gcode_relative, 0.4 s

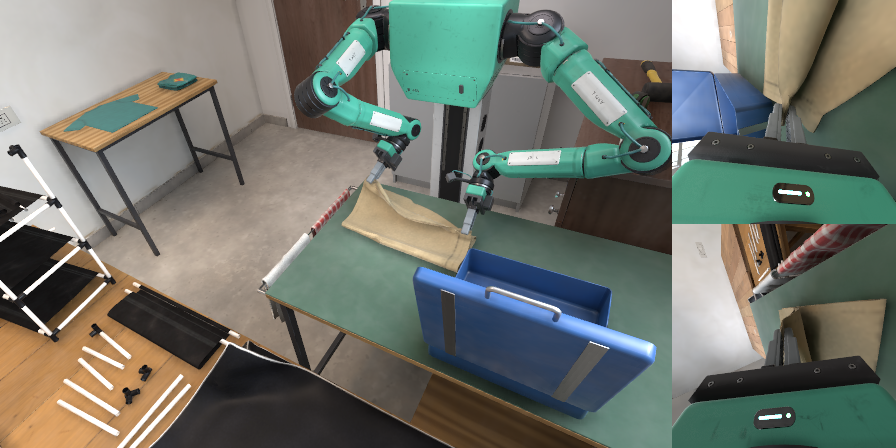R 365 -126 842, 81 -24 -54, -54 6 -84, 3. L 429 211 799, 82 1 -57, -57 3 -82, 8. Base. Camera 1311 428 1610, -60 -46 -65, -52 84 -11

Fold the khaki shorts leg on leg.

T1 G91 G1 X-27.8 Y0.1 Z-31.8 A0.0 B5.2 C0.0 S5.7
T2 G91 G1 X-6.9 Y0.6 Z-9.6 A-0.1 B4.6 C0.0 S5.5
